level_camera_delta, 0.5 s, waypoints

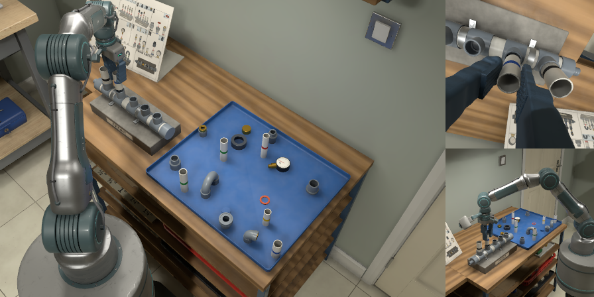R -364 1024 1151, 0 100 0, -76 0 65, 24. Base. Camera 1209, 1 78 63, 100 -1 0

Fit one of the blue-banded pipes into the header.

R500532500500500500476 B500500500
